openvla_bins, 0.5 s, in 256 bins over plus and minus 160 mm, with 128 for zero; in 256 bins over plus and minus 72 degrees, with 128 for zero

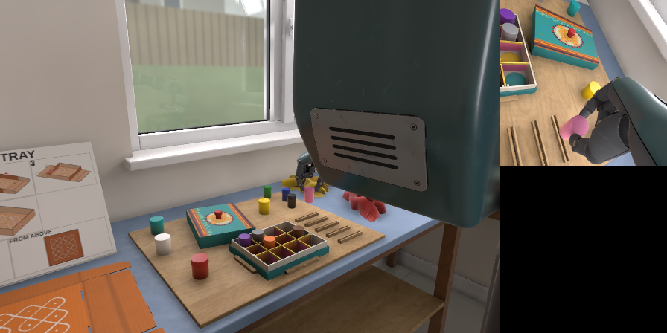R 176 60 944, 1 97 26, -99 -4 16, 12, tips 15 29 124, 15 68 125, 7 43 66, -10 41 59, -21 40 53. Base. Camera 422, -1 -97 -26

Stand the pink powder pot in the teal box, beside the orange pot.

81 156 25 128 127 128 0 128 128 128 128 128 128 128 129 126 128 128 127 128 129 127 128 128 128
